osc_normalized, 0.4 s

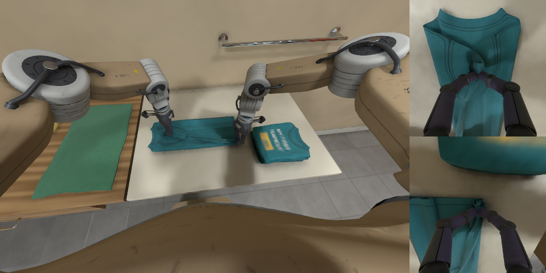R 399 -203 828, -5 -1 -100, -100 0 5, 0, tips 0 -9 144, 0 7 144. L 481 107 840, 3 0 -100, 100 0 3, 0, tips 0 10 144, 0 -6 144. Base. Head -7 57. Camera 91 -10 1376, 53 -6 -84, -12 -99 0

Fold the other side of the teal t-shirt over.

[0.009, 0.004, -0.013, 0.009, 0.038, 0.000, 1.00, 0.000, 0.000, 0.000, 0.000, 0.000, 0.000, 0.023, -0.002, -0.060, 0.001, -0.014, 0.001, 1.00, 0.000, 0.000, 0.000, 0.000, 0.000, 0.000, 0.000, 0.000, 0.000, 0.000, 0.000]
